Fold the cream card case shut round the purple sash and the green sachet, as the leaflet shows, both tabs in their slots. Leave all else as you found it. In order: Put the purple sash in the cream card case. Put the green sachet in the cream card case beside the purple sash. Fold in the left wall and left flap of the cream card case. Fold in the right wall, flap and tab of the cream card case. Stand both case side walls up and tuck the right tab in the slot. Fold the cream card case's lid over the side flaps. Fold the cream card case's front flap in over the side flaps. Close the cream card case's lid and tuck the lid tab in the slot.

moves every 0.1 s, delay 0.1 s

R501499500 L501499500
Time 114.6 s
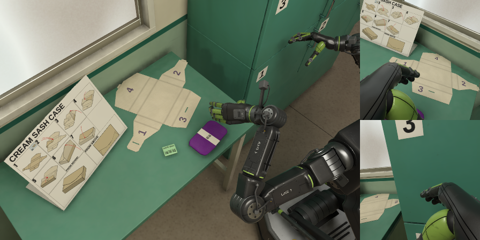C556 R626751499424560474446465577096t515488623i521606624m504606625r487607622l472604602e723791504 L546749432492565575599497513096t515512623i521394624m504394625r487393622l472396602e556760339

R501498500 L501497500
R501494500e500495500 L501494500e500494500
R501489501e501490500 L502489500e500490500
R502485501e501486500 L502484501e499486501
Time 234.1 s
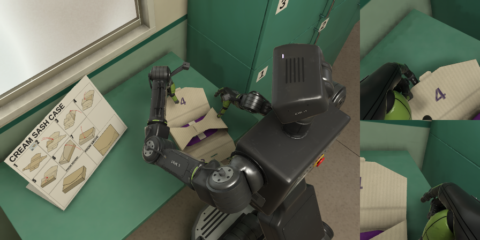C556 R544794464454589504493492599065t517490623i515596626m506543575r490540566l479539559e638777417 L497783465534591478531467411039t515490615i515415616m506456574r491460566l479461559e485743379

Rt495501500
Rt495503500
Rt495505501 L502497497
Rt495507501 L505494491500501500500
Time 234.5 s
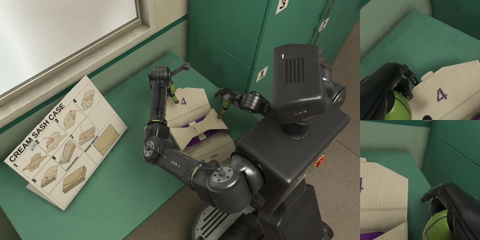C556 R543794463454589504493492599067t515488622i515596626m506544575r490540566l479539559e638777417 L497783465534591478531467411039t515490615i515415616m506456574r491460566l479461559e485743378

Rt496508501 L507491486501502500500
Rt496509501 L509488482502502499500e489504484
Rt496509501 L510485479503502499500
Rt496508501 L511484477503502499500
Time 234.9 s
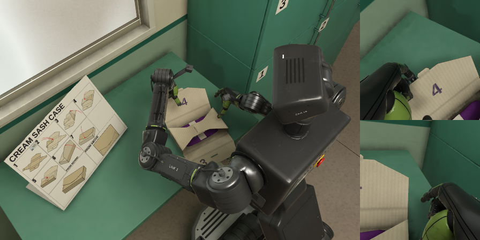C556 R544794463454589503493492599062t515493623i515596626m506544575r490540566l479539559e638777417 L500779459534592479529469409039t515490615i515415616m506456574r491460566l479461559e482745374

Rt496508501 L512485477504502499500
Rt496509501 L512487476504502499500
L512490475503502499500
Rt496510502 L513493474503501499500i500501500
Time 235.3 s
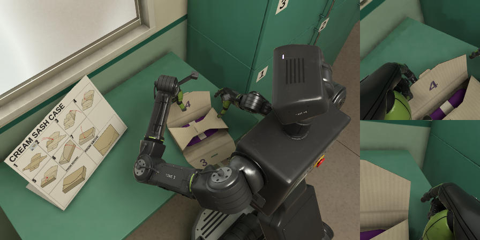C556 R543794463454589503493492599061t515494624i515596626m506544575r490540566l479539559e638777417 L505773449534593484526475407040t515490615i515415616m506456574r491460566l479461559e478748365

L514495474504501499500
Rt496511502 L514497473503501499500
L513499474503501499500
L512502476503502499500
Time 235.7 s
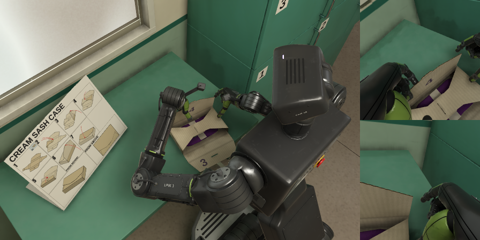C556 R543794463454589503493493599059t515496625i515596626m506544575r490540566l479539559e638777417 L511771437535593489525480405039t515490615i515415616m506456574r491460566l479461559e476753355

L511505478503502498500
Rt497510500 L511507479502502498500i500502500
L511509479502502499500
L511512481502502499500
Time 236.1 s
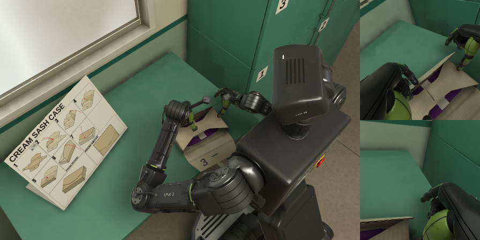C556 R543794463454589503493493599057t515497625i515596626m506544575r490540566l479539559e638777417 L515774428536593493522484404040t515490615i515415616m506456574r491460566l479461559e476757345

L508511485
L504505492i500502500
Rt497506501 L501501498500500500500
hold
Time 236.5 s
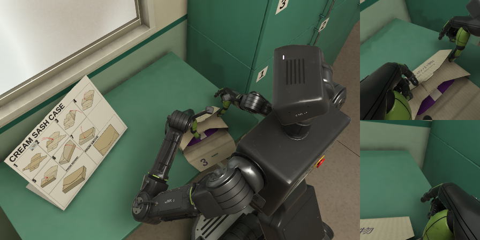C556 R543794463454589504493492599055t515499624i515596626m506544575r490540566l479539559e638777417 L518778423537593494520485403039t515490615i515416616m506456574r491460566l479461559e477759337

Rt497505501
hold
Rt496504500
L499500501
Rt496503500
L500500501
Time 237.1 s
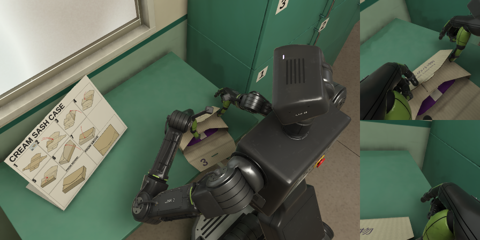C556 R544794463454589504493492599056t515499625i515596626m506544575r490540566l479539559e638777417 L518778423537593494521485403039t515490615i515417616m506456574r491460566l479461559e477759337

Rt496503500
Rt496502500 Li501500500
hold
R501499503501497500500t496502500 L502501500501499500500
R504495506501495500500 L504504499501497500500i500499500
R510492508502496500500t497501500 L504505497i500499501
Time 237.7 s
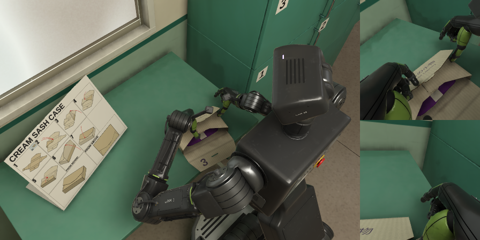C556 R544794464454589503491492599056t514499625i515596626m506544575r490540566l479539559e639777418 L518778423537593494521486403039t515490615i516417616m506456574r491460566l479461559e478759337

R515491507t502498500 L504506496501499501500
R513491504t503497500 L504508493
R508491500 L505511491502500501500
R502491498 L505514491i499500500
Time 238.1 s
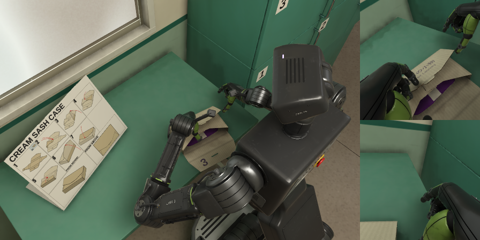C556 R549791467454589502488491599057t513498625i515596626m506544575r490540566l479539559e644774422 L519781422536593496524487404039t515490615i516415617m506456574r491460566l479461559e479761334

R498492497t501499500 L504515492502501500500
R493495494 L503515493503501500500i499501499
R489498491 L503516494502500501500
R486502490 L503515495502500501500
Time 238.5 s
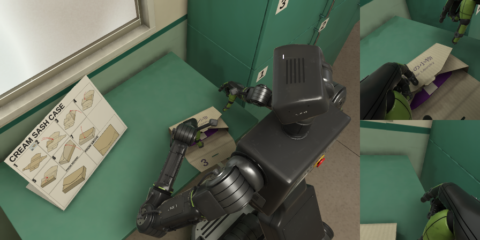C556 R548788466454589502488491599058t515497625i515596626m506544575r490540566l479539559e643775422 L521788419536593499523491403039t515490615i515415617m506456574r491460566l479461559e481763327

R485504490 L502512497
R489507492 L501509498501500500500
R493509495 L500506499i501500500
R496508497e499500500 L500503499
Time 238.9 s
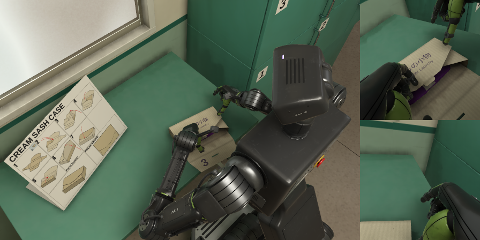C556 R542790462454589503488491599058t515497625i515596626m506544575r490540566l479539559e637777419 L522794418535594501523493403039t515490615i514416616m506456574r491460566l479461559e483765324

R499506498
R500505499
hold
R500502500
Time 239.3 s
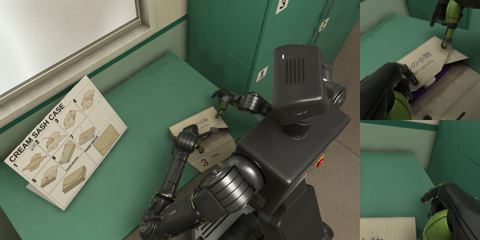C556 R541793461454589503488491599058t515497625i515596626m506544575r490540566l479539559e637778419 L522795418535594502523493403039t515490615i515416616m506456574r491460566l479461559e483765323

R500503500
hold
hold
R500502499t499501500 L502496507506496502500
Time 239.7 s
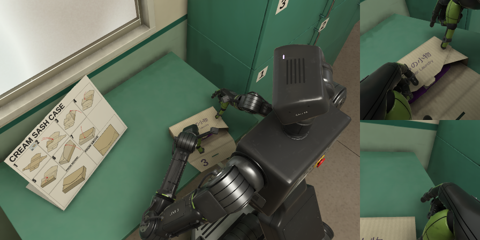C556 R541793461454589502488491599059t516496625i515596626m506544575r490540566l479539559e637777419 L522795418535594502523493403039t515490615i515416616m506456574r491460566l479461559e483765323

L503491513512493505500
L504490514513492506500
L505491515513492505500
L505495515513492505500
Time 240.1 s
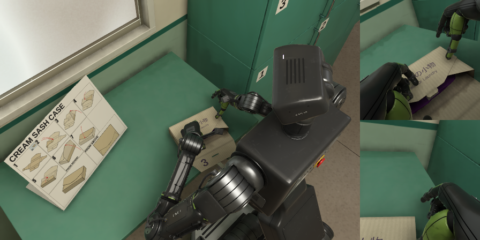C556 R541793461454589502488491599058t516496624i515596626m506544575r490540566l479539559e637777419 L523792423529594517531508405039t515490615i515416616m506456574r491460566l479461559e488768322

Rt498501500 L504499515513492505500
L504501515513492505500
L504501514513493505500
L502501509508496504500
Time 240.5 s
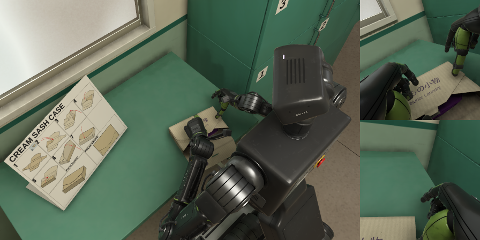C556 R541793461454589502488491599058t516496624i515596626m506544575r490540566l479539559e637777419 L524791430519591538541528413039t515490615i515416616m506456574r491460566l479461559e499774321

L501500503
Rt497501500
hold
hold
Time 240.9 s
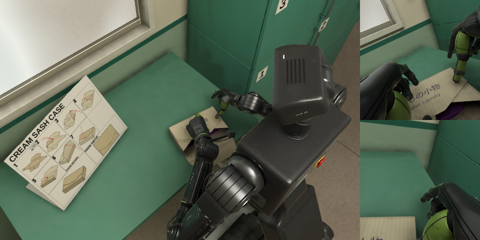C556 R541793461454589502488491599058t516497624i515596626m506544575r490540566l479539559e637778419 L525791433514588545542536417039t515490615i515416616m506456574r491460566l479461559e504776320

L500503500
L499506500
L499507500e498499498
Rt497502500 L500506500
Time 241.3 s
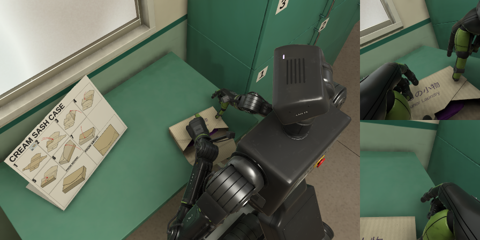C556 R541793461454589502488491599058t516497624i515596626m506544575r490540566l479539559e637778419 L524793433514588545542536417039t515490615i515416616m506456574r491460566l479461559e504776320

L500505500
L500505501t500501500
L499504501
Rt497501500 L499503501
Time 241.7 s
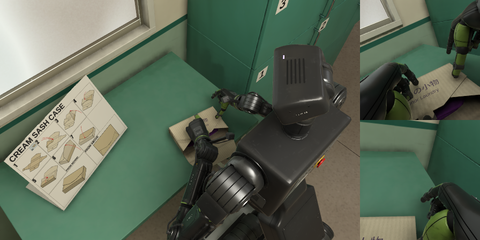C556 R541793461454589502488491599058t515497624i515596626m506544575r490540566l479539559e637777419 L524795433514588545542536417039t515490615i515416616m506456574r491460566l479461559e504776319

L499503502t500501501
L499502502
L499501502
Rt496501500 L499501501
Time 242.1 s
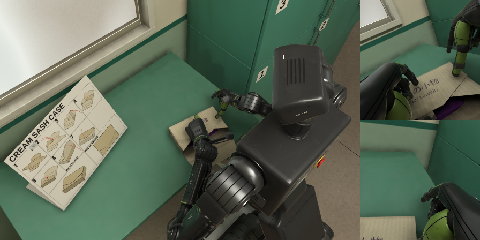C556 R541793461454589502488491599058t515497624i515596626m506544575r490540566l479539559e637777419 L524796434514588545542536417040t515491616i515416616m506456574r491460566l479461559e504776320

hold
Lt500499500
hold
hold
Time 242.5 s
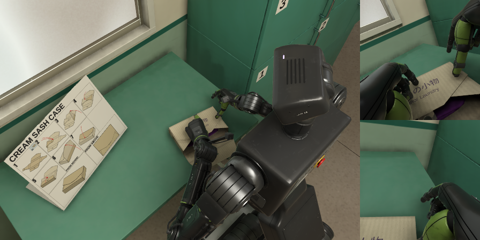C556 R541793461454589502488491599058t515497624i515596626m506544575r490540566l479539559e637778419 L524796434514588545542536417040t515491616i515416616m506456574r491460566l479461559e504776320

Lt499499500
L500500501
L499501501
L499502501
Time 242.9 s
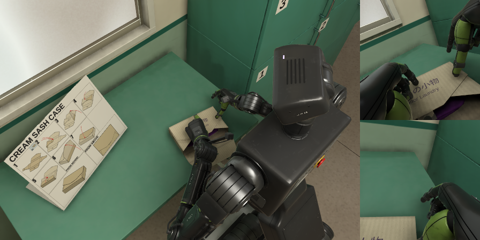C556 R541793461454589502488491599058t515497624i515596626m506544575r490540566l479539559e637778419 L524797434514588545542536417040t515491616i515416616m506456574r491460566l479461559e504776320

L499503502
L499502503
hold
hold
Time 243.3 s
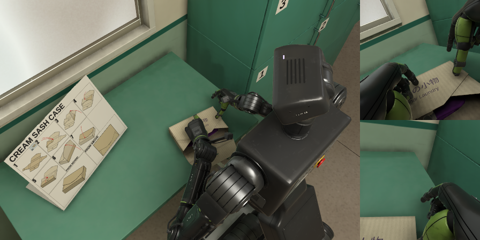C556 R541793461454589502488491599058t515497624i515596626m506544575r490540566l479539559e637778419 L523798435514588545542536417040t515491616i515416616m506456574r491460566l479461559e504776320

hold
hold
L499501501
L499502501t499499499
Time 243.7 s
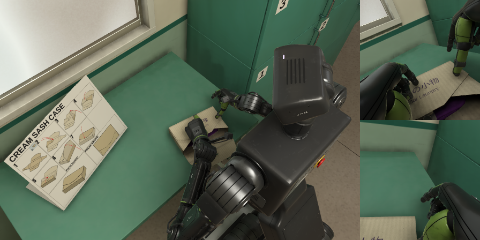C556 R541793461454589502488491599058t515497624i515596626m506544575r490540566l479539559e637778419 L523798435514588545542536417040t515491616i515416616m506456574r491460566l479461559e504776320

hold
L500500499
L504497493
L508495486
